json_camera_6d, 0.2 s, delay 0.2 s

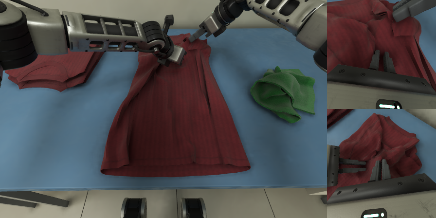R 115 -275 572, -57 19 80, 52 -67 53, 5. L 54 -192 581, 41 -2 91, 82 46 -36, 13. Base. Head 0 52. Camera 1157, 0 -62 -79
{"right": {"position": [0.115, -0.275, 0.572], "rotation": [-0.635, -0.717, -0.288, 0.518, -0.672, 0.529], "gripper": 0.005}, "left": {"position": [0.054, -0.192, 0.581], "rotation": [0.412, -0.889, -0.201, 0.815, 0.458, -0.355], "gripper": 0.013}, "base": [0.000, 0.000, 0.000], "head": [0.001, 0.906]}

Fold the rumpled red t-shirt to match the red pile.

{"right": {"position": [0.116, -0.278, 0.570], "rotation": [-0.634, -0.717, -0.288, 0.520, -0.672, 0.528], "gripper": 0.006}, "left": {"position": [0.054, -0.191, 0.582], "rotation": [0.413, -0.889, -0.198, 0.815, 0.458, -0.355], "gripper": 0.013}, "base": [0.000, 0.000, 0.000], "head": [0.001, 0.906]}
